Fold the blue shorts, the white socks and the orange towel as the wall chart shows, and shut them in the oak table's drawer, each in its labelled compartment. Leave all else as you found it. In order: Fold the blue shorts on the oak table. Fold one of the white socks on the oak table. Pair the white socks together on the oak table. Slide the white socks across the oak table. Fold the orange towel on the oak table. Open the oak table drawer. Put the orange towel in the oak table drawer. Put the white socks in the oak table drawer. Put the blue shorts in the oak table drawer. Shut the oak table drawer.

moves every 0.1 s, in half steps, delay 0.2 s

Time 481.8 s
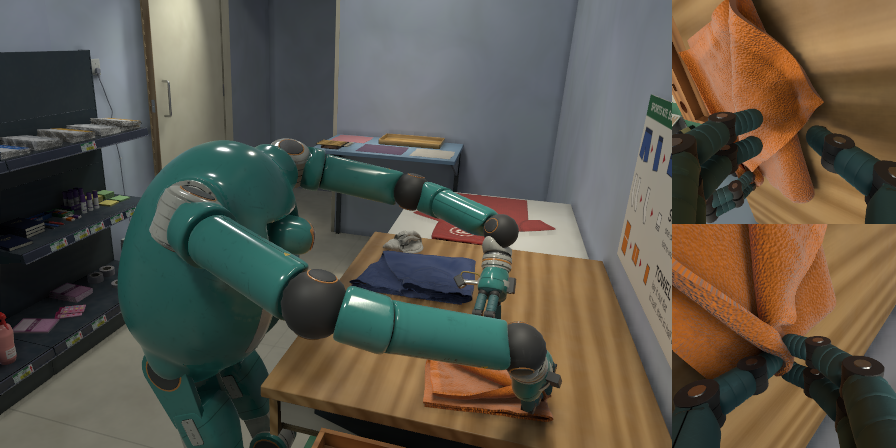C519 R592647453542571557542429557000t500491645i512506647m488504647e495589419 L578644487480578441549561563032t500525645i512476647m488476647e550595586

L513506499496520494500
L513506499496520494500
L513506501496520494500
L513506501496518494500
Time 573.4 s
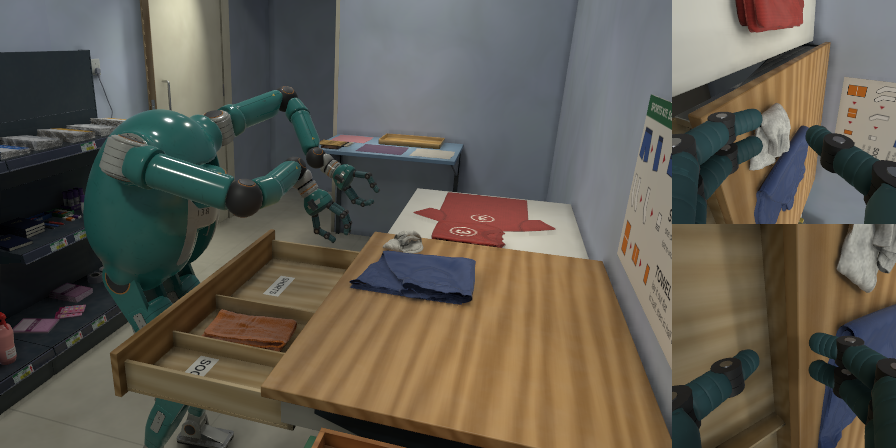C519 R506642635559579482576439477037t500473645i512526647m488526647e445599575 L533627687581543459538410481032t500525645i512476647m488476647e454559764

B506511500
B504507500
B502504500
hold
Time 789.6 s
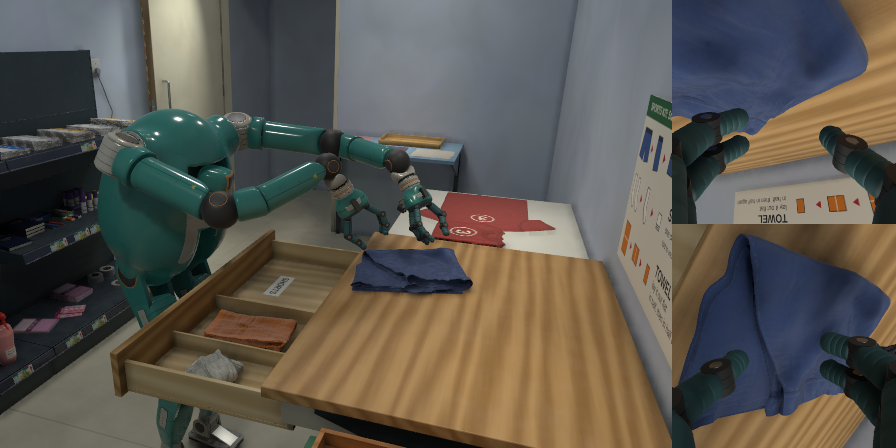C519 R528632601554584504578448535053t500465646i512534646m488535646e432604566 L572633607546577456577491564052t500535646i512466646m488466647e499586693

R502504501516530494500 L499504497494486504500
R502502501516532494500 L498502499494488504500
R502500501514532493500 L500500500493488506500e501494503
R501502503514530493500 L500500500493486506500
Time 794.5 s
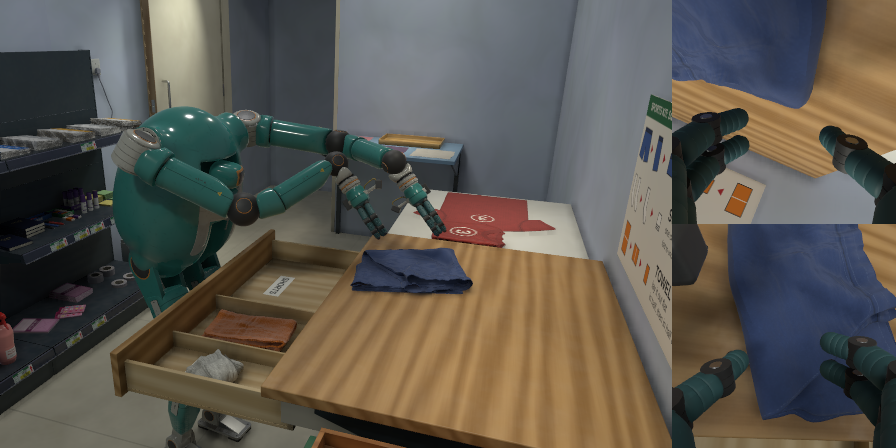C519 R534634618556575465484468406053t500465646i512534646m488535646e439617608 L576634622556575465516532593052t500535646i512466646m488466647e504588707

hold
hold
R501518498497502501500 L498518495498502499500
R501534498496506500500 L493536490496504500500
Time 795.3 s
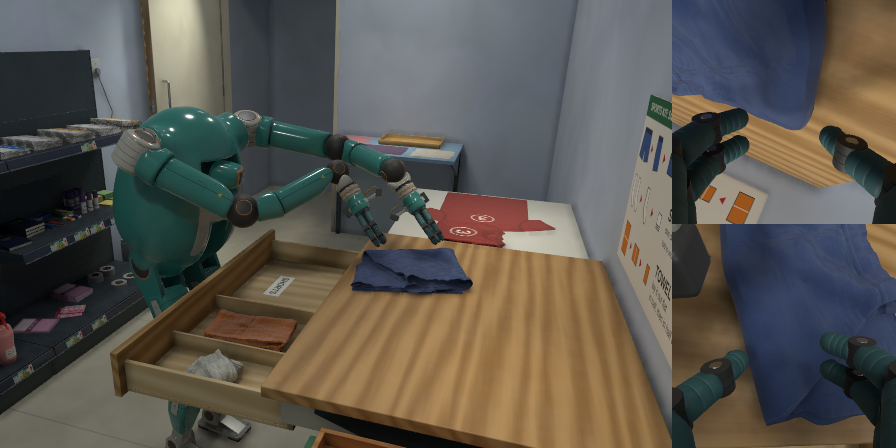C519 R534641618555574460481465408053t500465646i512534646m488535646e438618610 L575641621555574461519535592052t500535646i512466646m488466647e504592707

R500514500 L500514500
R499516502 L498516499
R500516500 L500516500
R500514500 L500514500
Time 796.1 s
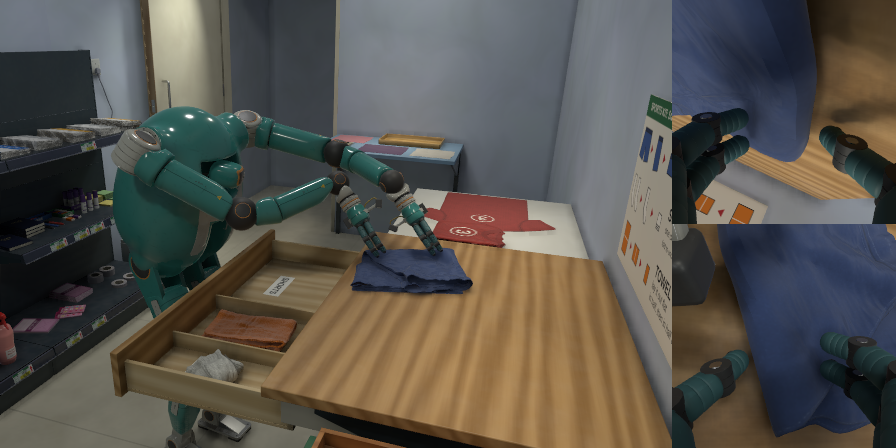C519 R535649618554573459480464409053t500465646i512534646m488535646e436621611 L575649620554574460520535591052t500535646i512466646m488466647e503597707

R498504499
hold
hold
R500502496502500501500t500498500 L501500498502498501500
R501500494504498502500 L501500494
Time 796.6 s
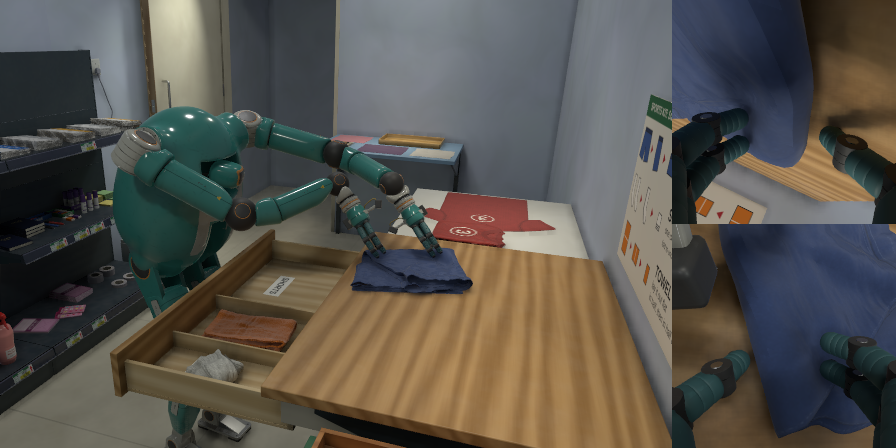C519 R535649618555573459480464409052t500466645i512534646m488535646e436621611 L574650620554574460520535592052t500535646i512466646m488466647e502597706

R500500491t500498500 L501500492
R500500491502498501500 L501502494
L500500496
hold
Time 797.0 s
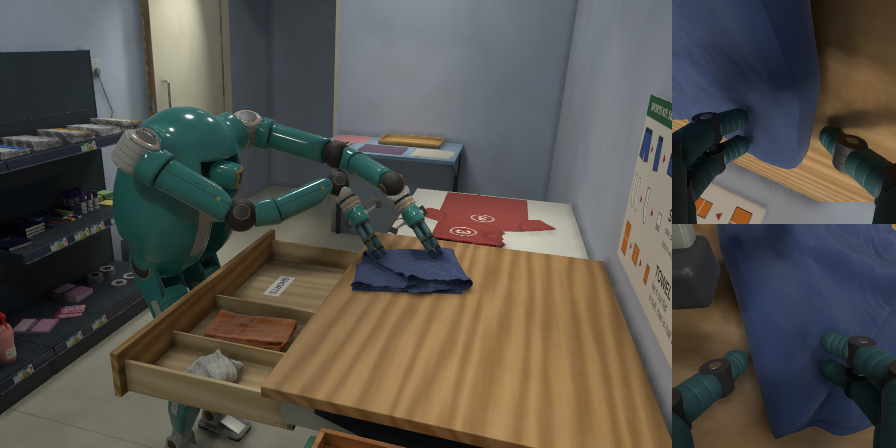C519 R535649617554574461481466408053t500464645i512534646m488535646e436622611 L575650619554574461519534592052t500535646i512466646m488466647e502597705

hold
hold
R502502496496502500500t500508500i500492500m500492500 L501500498497502501500t500491500i500508501m500509500
R502502495492504499500t500512500i500488500m500488500 L502502496494504499500t500488500i500511501m500513500
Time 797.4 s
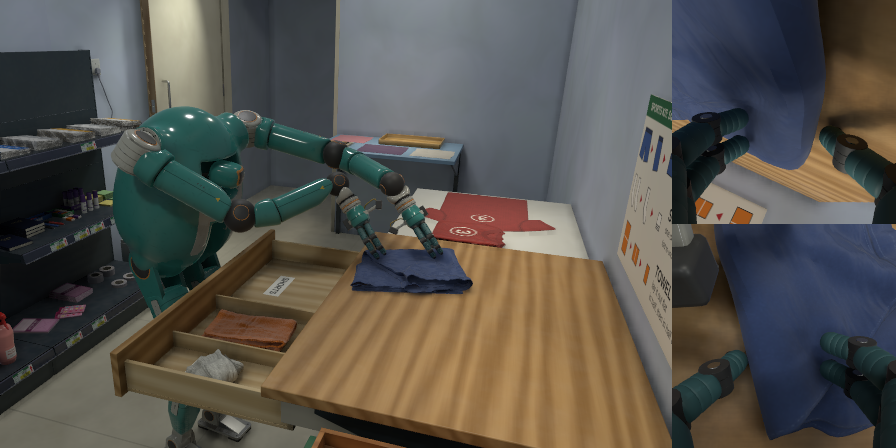C519 R535649616555575462482466408054t500464645i512534646m488535646e436622610 L575650618554574461519534592052t500535646i512466646m488466647e502597704

R502502495492506499500t500512500i500488500m500488500 L502502495494504499500t500488499i500512500m500512499
R502502495496504500500t500504499i500497499m500497499 L501502494496504500500t500495499i500503499m500504499
R501500494497502501500t500514496i500490497m500489497 L501500494t500486496i500510497m500510497
R501502494t500523491i500483494m500482494 L501504494498500499500t500479492i500516495m500516495
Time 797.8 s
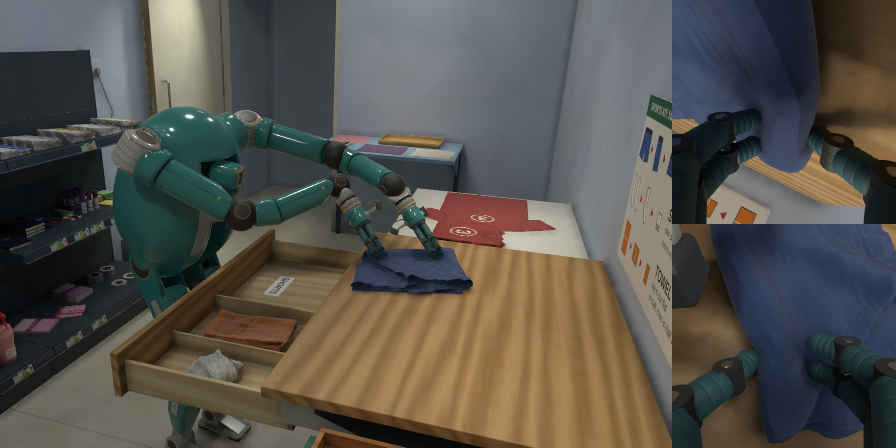C519 R535649615554573457479462410032t500475645i512523646m488524647e436621611 L575650618553573457521537590030t500524645i512476647m488478647e502598705

R502502495t500523490i500482494m500481494 L503502493t500478491i500517494m500517494
R502502495t500515494i500487497m500486496 L502504495t500488495i500511497m500511497
R501502494t500507498i500493499m500493499 L504502495t500496499i500506499m500506499
R501502494t500503501i500497501m500498501 L502500495t500500501i500503500m500503500
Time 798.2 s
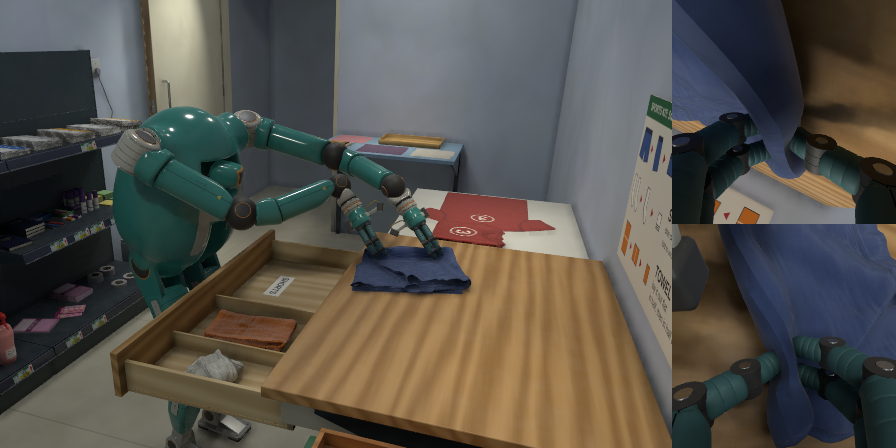C519 R535650614553572456478462410005t500490640i512512642m488512643e437621611 L575650616553572456522538590006t500509641i512485644m488487644e502598704

Rt500501501i500499501m500499501 L502500496t500501502i500502501m500501501
R502500496t500500501i500500501m500500501 Lt500502502i500501501m500500501
Rt500499501i500500501m500500501 Li500501500
Rt500499501i500500501m500501501 Lt500501501i500501500
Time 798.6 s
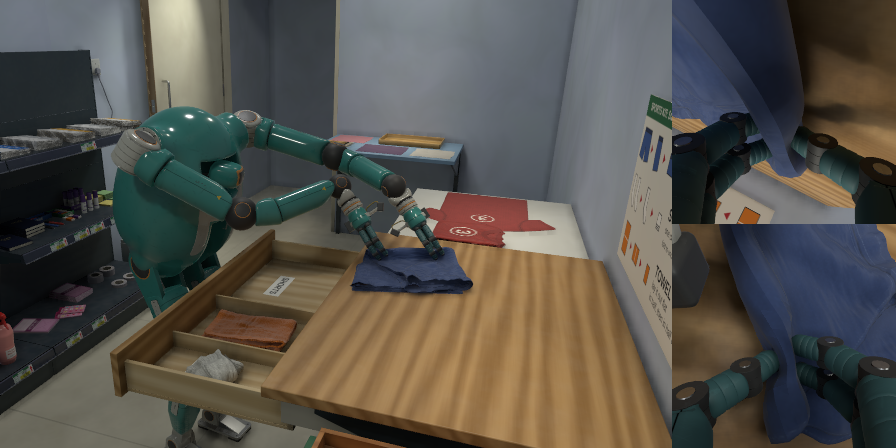C519 R535650613553572456479462410006t500488643i512512645m488512645e437621610 L575650615553572456522538590009t500512643i512485645m488487645e501598702

Rt500499501 Lt500501501m500500501
Rt500499501i500501500 Lt500501501i500500501m500499500
Rt500499501
R501502498i500501500 L503502499
Rm500501500
Lt500501500
Rm500501501
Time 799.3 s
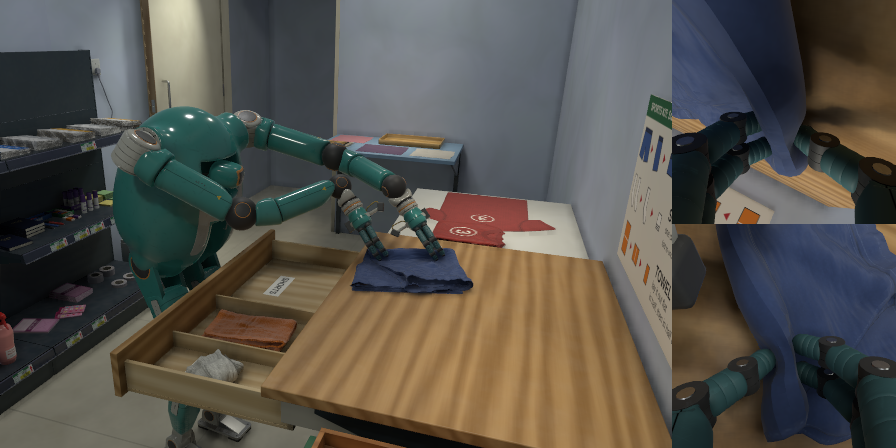C519 R536650613553572456478462410011t500485645i512514646m488513646e437621610 L576650615553572456522538590013t500515645i512484647m488485646e501598702

Rt500499500
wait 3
Rt500506498i500496499m500496498 Lt500494498i500504498m500504499
Rt500514494i500490497m500490496 Lt500486495i500511496m500511497
R501500498t500521490i500484494m500484493 Lt500479490i500517493m500517493
Rt500521489i500484493m500483493 Lt500479489i500518493m500517493
L501502498t500480489
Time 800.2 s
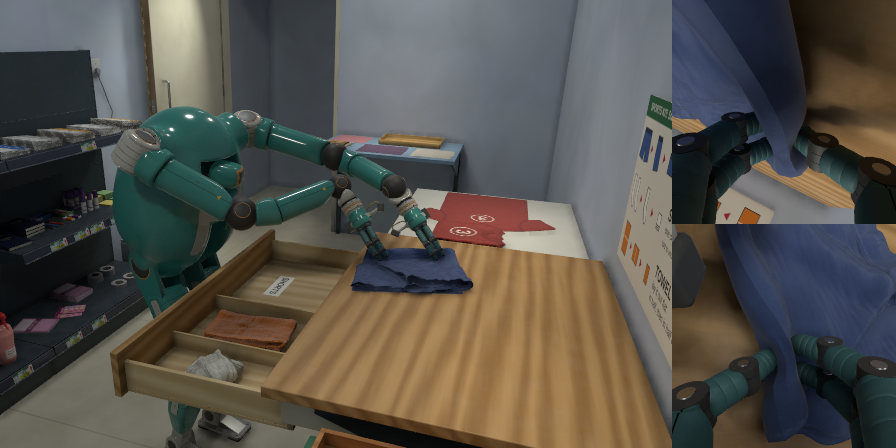C519 R536650613553572456478462410009t500486644i512512645m488513646e437621610 L576650615553572456522538590010t500513644i512485646m488487646e501598702

R501502498t500521489i500485493 L501502498i500517493
hold
R500502496 L501502498
hold
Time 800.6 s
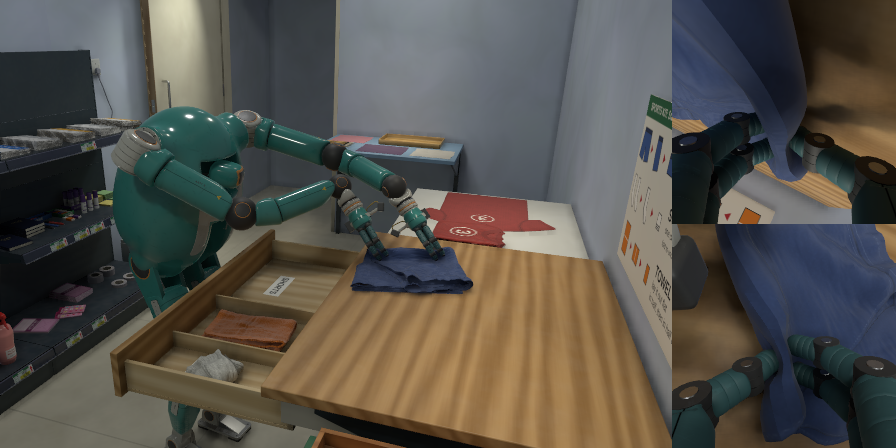C519 R536650613553572456479462410004t500489644i512510645m488510645e437621610 L576650615553572456522539590005t500510643i512487645m488489645e501598701

R500502496 L502502496
hold
hold
L501500498i500517493
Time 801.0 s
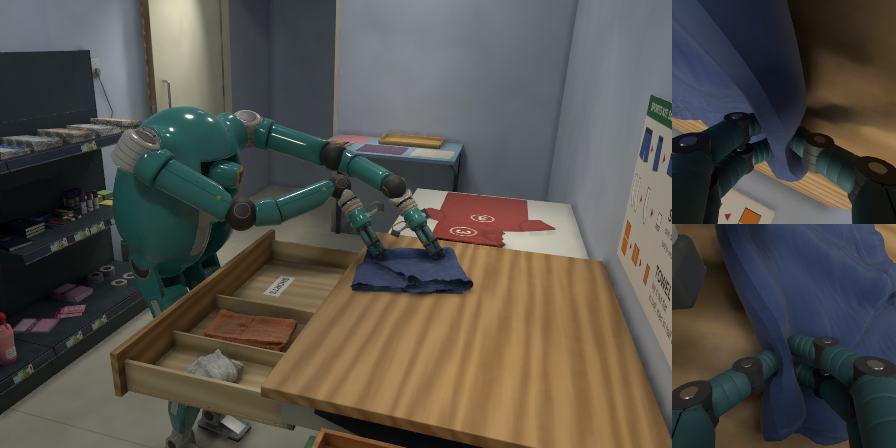C519 R536650612553572456478462410004t500489644i512510645m488510645e436621610 L576650615553572456522538590005t500510643i512487645m488489645e501598701

hold
hold
R501500498
hold
hold
R501502498
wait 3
R501494498 L501494498
R502488496 L502486496
R500482496 L502482496
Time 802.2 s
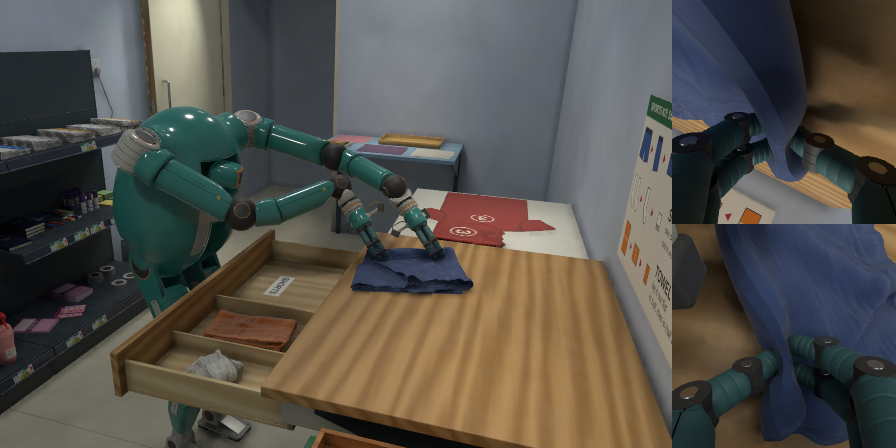C519 R536650612553572456478462410004t500489644i512510645m488510645e436621610 L575650614553572456522538590005t500510643i512487645m488489645e501598701

R499482497 L502482496
R501482498 L502480496
R501482498m500485493 L502478496
R500478496 L500476496
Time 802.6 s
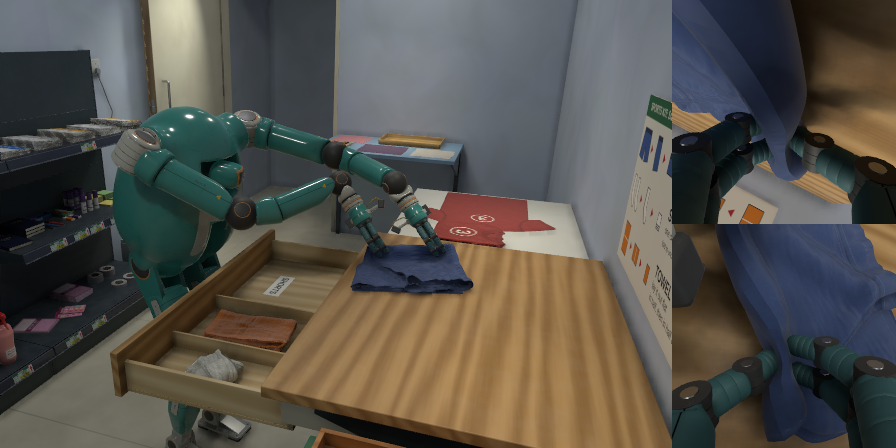C519 R536646611553572456478462410004t500489644i512510645m488510645e437620609 L576647613553572456522538590004t500510643i512488645m488489646e501597701

R501474494e507486490 L499474493m500517492
R501472492499500502500 L500472491499500502500
R500470491 L500470491
R500472491 L501472492
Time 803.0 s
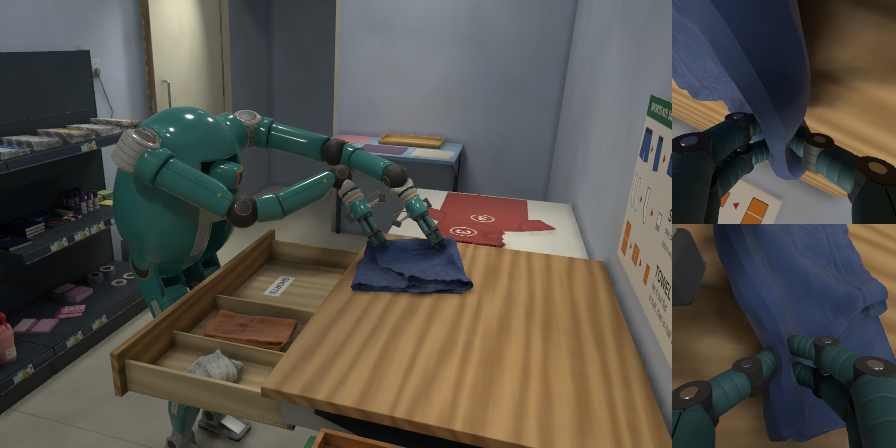C519 R536642610553572456478462410004t500489644i512510645m488510645e438618608 L576642613553572456522538590004t500510643i512488645m488489646e502594700

R501472492 L501472492
R501470494 L501470492501500503500
R501472494501500503500 L501472494
R500484496 L500482496
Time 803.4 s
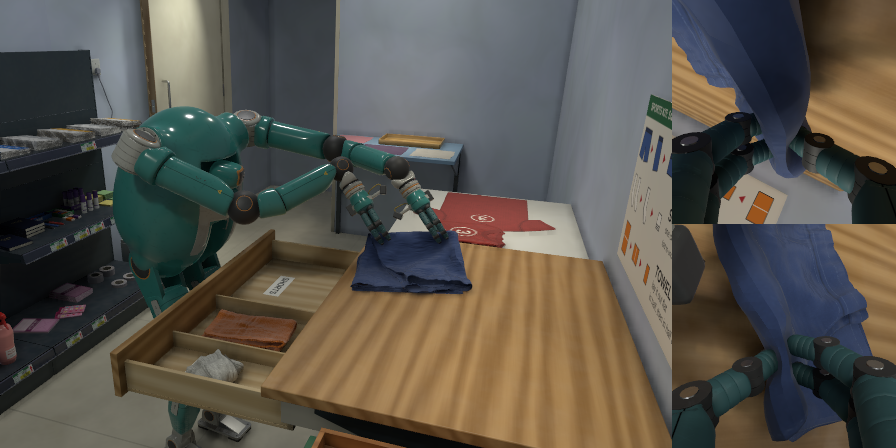C519 R536635608553573456479461410004t500489644i512510645m488510645e439615607 L576635611553573456521539590004t500510643i512488645m488489646e502591698

hold
hold
hold
R500498500 L500500500
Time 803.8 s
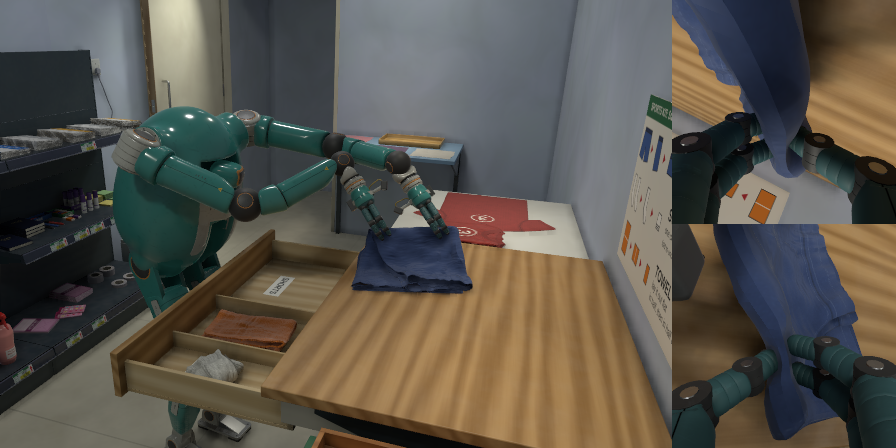C519 R536632607552574456479461410004t500489644i512510645m488510645e440613606 L576632610552574456521539590004t500510643i512488645m488489646e502589696

hold
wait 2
R499498502
hold
hold
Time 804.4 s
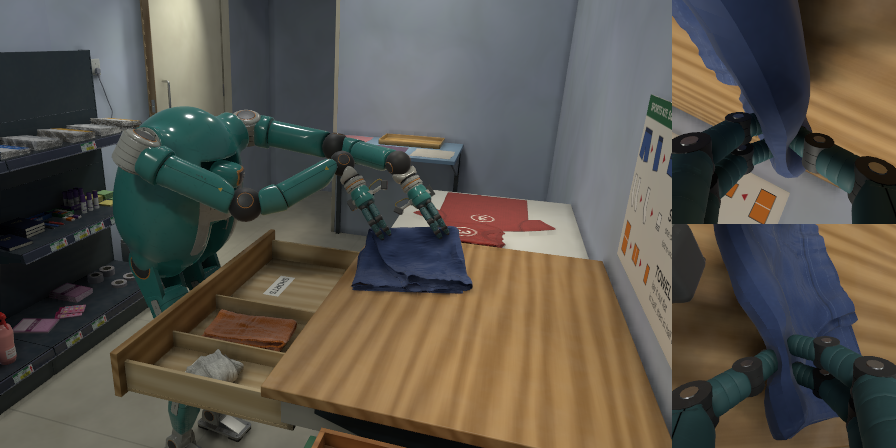C519 R536632607552574456479461410004t500489644i512510645m488510645e440613606 L576632610552573456521539590004t500510643i512488645m488489646e502589696

hold
hold
R499484493 L501484494
R499470487 L501468487
R501460483 L499458482
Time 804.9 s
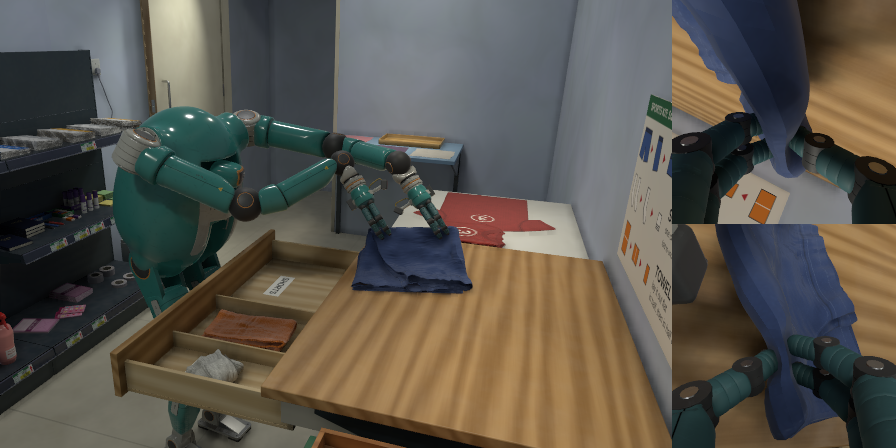C519 R536631607552574456479461410004t500489644i512510645m488510645e440613606 L576632610552574456521538590004t500510643i512488645m488489646e502589696

R501462483499500502500 L500462485499500502500
R500460485 L502462486
R500462485 L502460486
R500462485 L500462485
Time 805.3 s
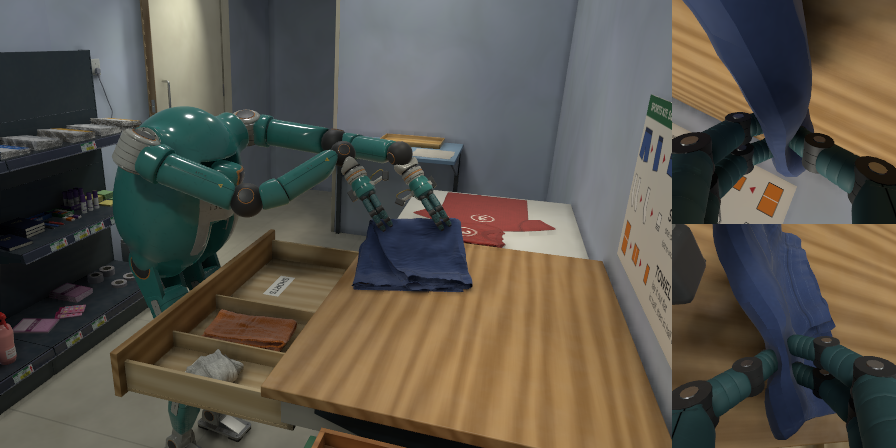C519 R536623604551574456479461410004t500489644i512510645m488510645e442609605 L576624606551574456521539590004t500510643i512488645m488489646e501585692

R500462485499500502500 L500460485
R497462488499498502500 L496462489499498502500
R493462490499496502500 L495462498499496502500
R494462493e503480484 L494462499499494502500
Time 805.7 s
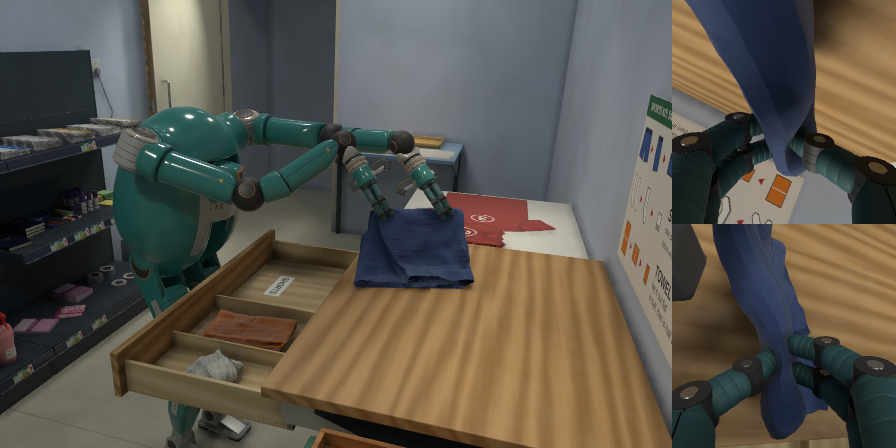C519 R536616601551574456480461410004t500489644i512510645m488510645e443604603 L576617603551574456521539590004t500510643i512488645m488489646e499580687

R494460495500496500500 L494460499500494500500e499470497
R493462492502494501500 L494460499500496500500
R494460495501494503500 L493460501500496500500
R494462493499496502500 L491464500501494503500
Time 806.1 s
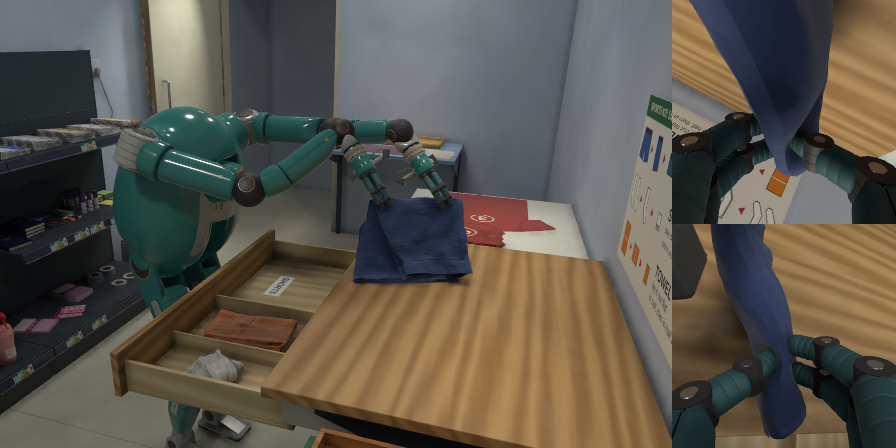C519 R535607599552574458483460410004t500489644i512510645m488510645e444600600 L575607603552574458517539590004t500510643i512488645m488489646e499575686

R494464493499496502500 L494466499
R495478496 L495478498
R496492498 L498494499
hold
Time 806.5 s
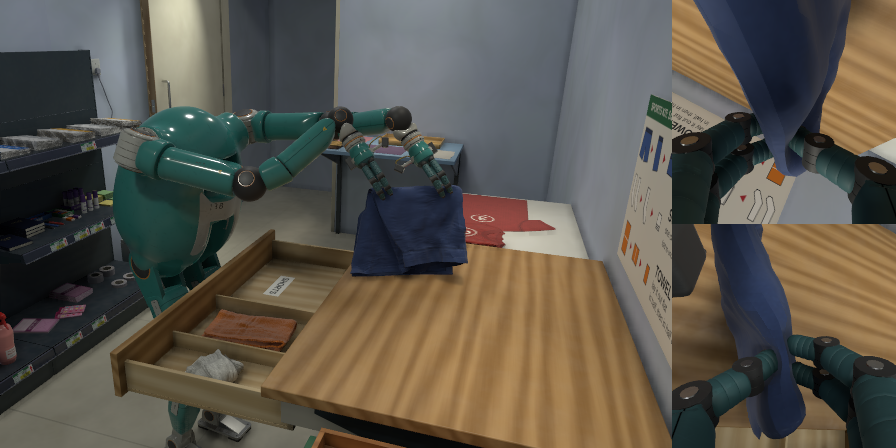C519 R534599598552575459487460409004t500489644i512510645m488509645e445596599 L574600603552575460514539591004t500510643i512488645m488489646e498570685

hold
hold
hold
L499498502
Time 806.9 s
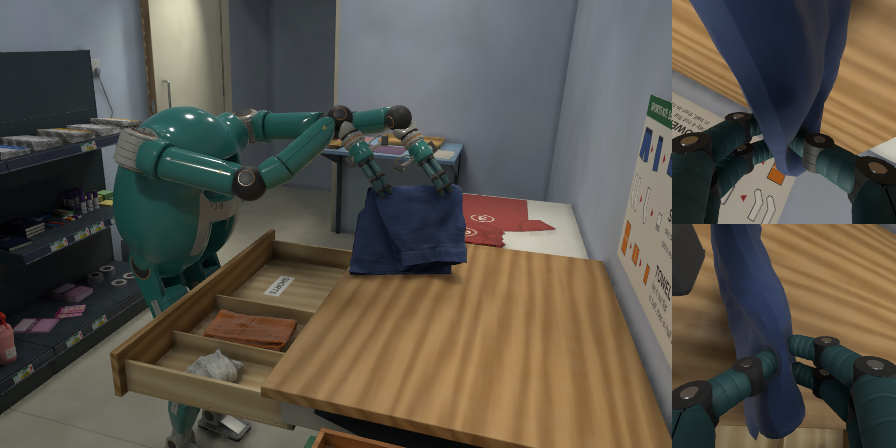C519 R534599598552575459487460409004t500489644i512510645m488509645e445596598 L574600603552575460514539591004t500510643i512488645m488489646e498570685

L499496502
hold
hold
hold
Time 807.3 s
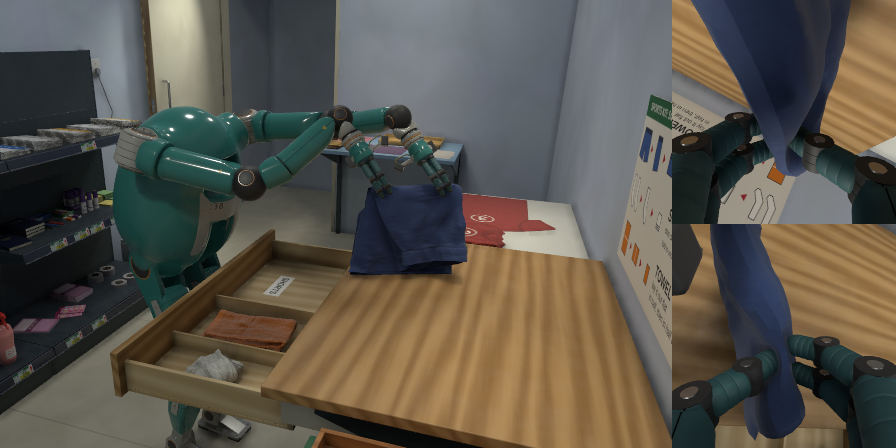C519 R534599598552575459487460409004t500489644i512510645m488509645e445595598 L573599603552575460514539591004t500510643i512488645m488489646e498570685

hold
hold
hold
hold
L500500500
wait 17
R496496494500492500500 L494496504499492502500
R492492488500486500500 L488492508499484502500
R490490484500484500500 L485490509499482502500
R489488486500484500500 L483490508499484502500
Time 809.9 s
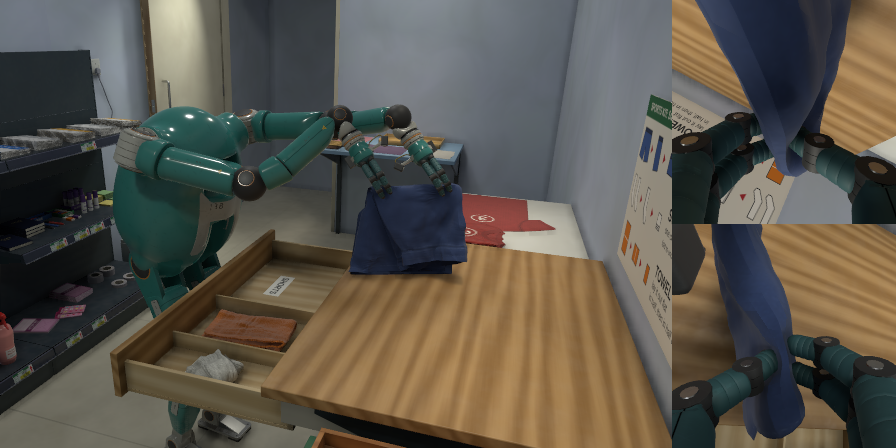C519 R534599597553575460489460409004t500489644i512510645m488509645e444596598 L573599603553575460512540591004t500510643i512488645m488489646e498570685

R489490486500482500500 L485490509499484502500
R490490484500482500500 L485490509499482502500
R491490485500484500500 L483490508499482502500
R491490485500484500500 L483490508499484502500
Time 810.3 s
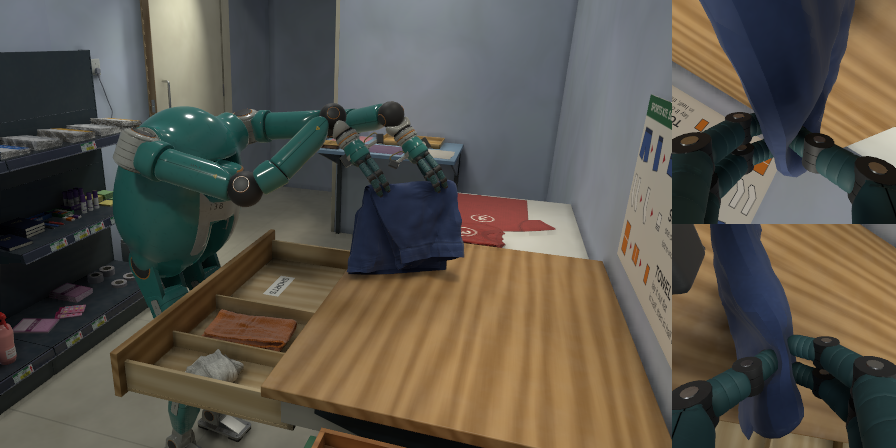C519 R531597594557575467500460408004t500489644i512510645m488509645e442598592 L570597605556576467500540592004t500510643i512488645m488489646e499568687

R492490488500484500500 L485492509499484502500
R492490488500482500500 L483492508499484502500
R493490486500482500500 L481490507499484502500
R491490485500484500500 L483490508499482502500
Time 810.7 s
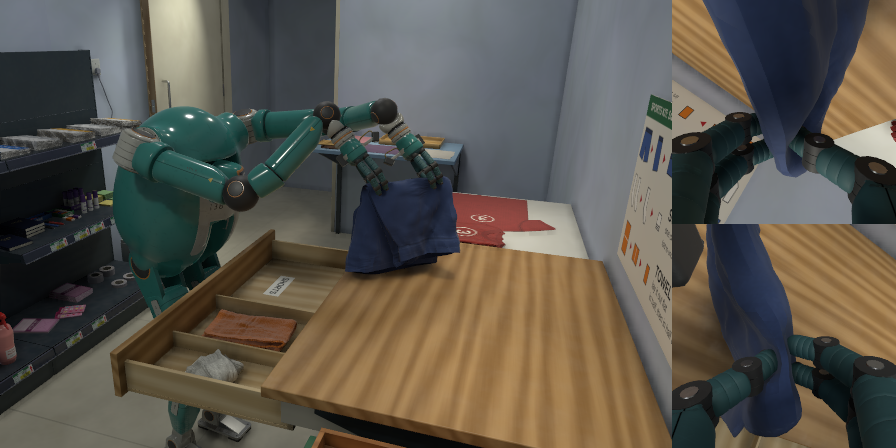C519 R530595592561575474510460409004t500489644i512510645m488509645e441600588 L567595607559576473489541591004t500510643i512488645m488489646e499567688

R491494485500484500500 L483494508499482502500
R494498489500484500500 L482498505499484502500
R494500489500482500500 L482500505499484502500
R495498487500482500500 L480500506499482502500
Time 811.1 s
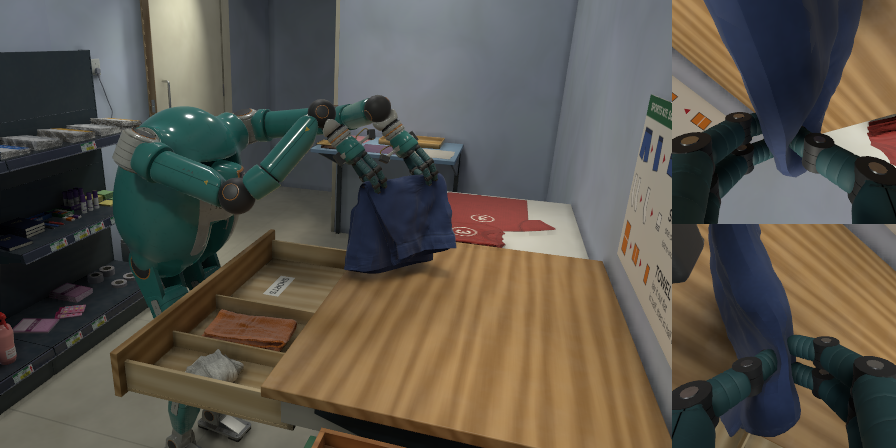C519 R528593588564575482522460411004t500488644i512509645m488509645e439600584 L563593609561577481476541588004t500510643i512488645m488489646e498566687

R493498486500484500500 L481500507499482502500
R495500487499484502500 L481500507499484502500
R495500487499484502500 L481500507499484502500
R496498489500484500500 L480500506499484502500
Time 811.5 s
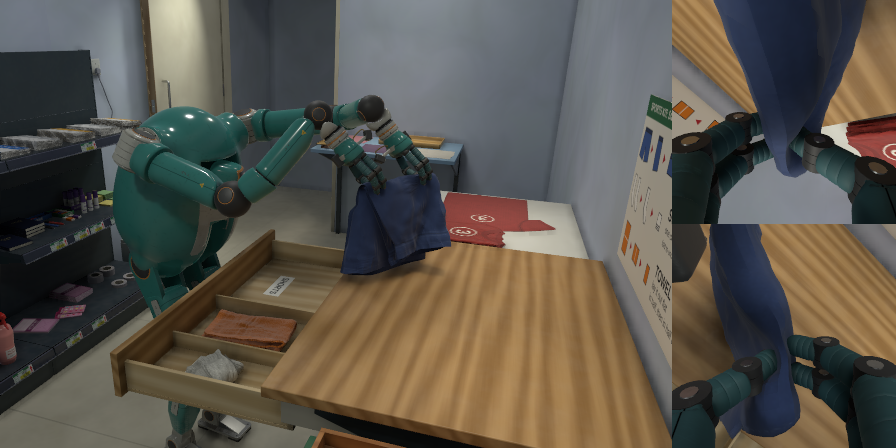C519 R527593586565575490533460415003t500488644i512509645m488509644e437601580 L559593610562577488465542584004t500510643i512488645m488489645e498565686

R496498489500482500500 L480500504499482502500e493490490
R496500489500482500500 L480498504499482502500
R495500487500484500500 L480498504499484502500
R496498489500484500500 L480500506499484502500
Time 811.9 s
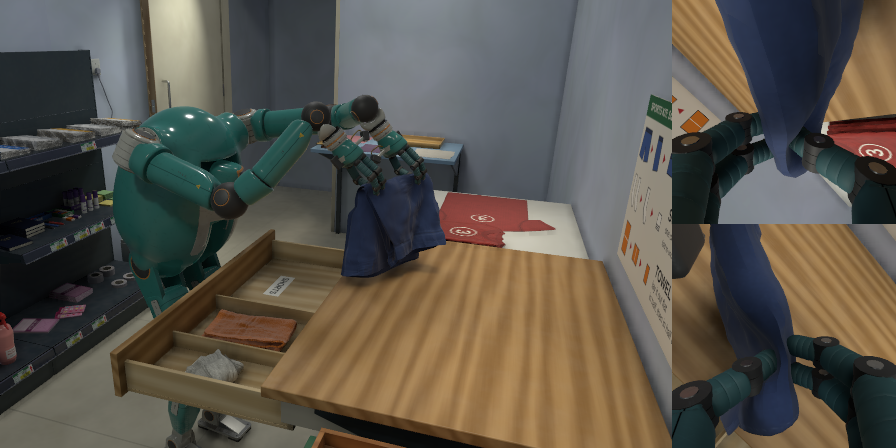C519 R527593584565576498544460420003t500488644i512509644m488509644e435601577 L555594611563578495454542579004t500510643i512488645m488489645e497564685

R498498490500484500500 L480500504499484502500
R498498490500484500500 L479498504499482502500
R496498489500482500500 L479500504499482502500
R496498489498482499500 L479500504497484501500
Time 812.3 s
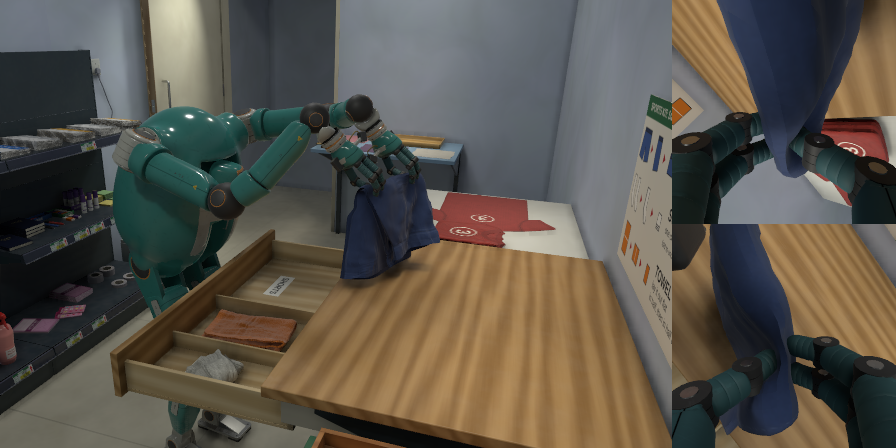C519 R526593582565576506554460426003t500488644i512509644m488508644e434601575 L551594613562578502445542572004t500510643i512488645m488489645e496564683

R498500490498484499500 L479500504497484501500
R500500491500486500500 L480498504499484502500
R499498493500490500500 L488498503500488500500
hold
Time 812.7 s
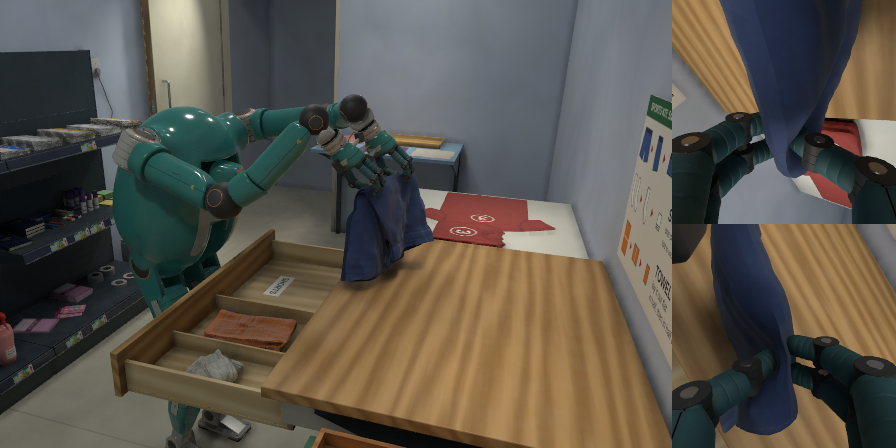C519 R525593580564576513562460432003t500488644i512509644m488508644e433600573 L547594613561579507437542565004t500510643i512488645m488489645e495564680

R499500502
L500500500
hold
hold
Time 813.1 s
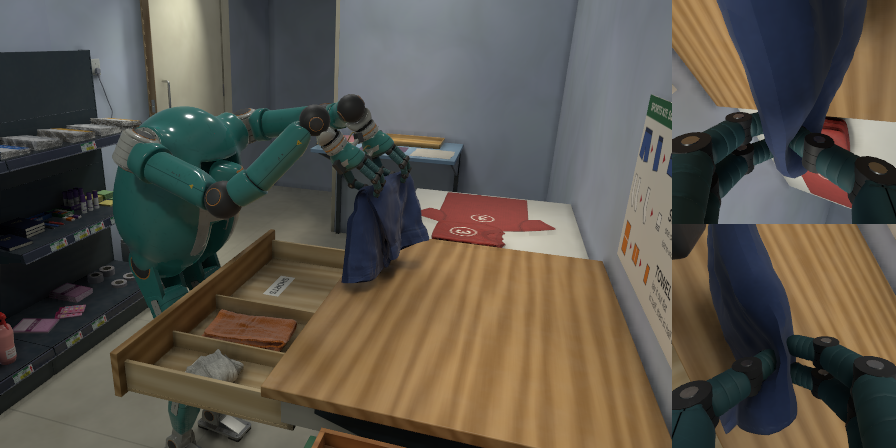C519 R525593579563575517565460436003t500488644i512509644m488508644e433599572 L545593614560579511433542561004t500510643i512488645m488489645e494563679

hold
R498502499
hold
R500500500
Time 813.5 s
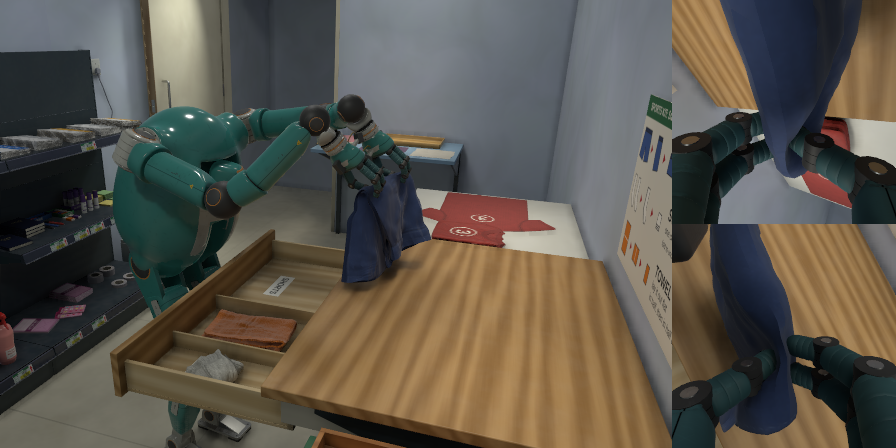C519 R525593579563576517565460436003t500488644i512509644m488508644e433599572 L545594614560579511433542561004t500510643i512488645m488489645e494563679

hold
hold
hold
hold
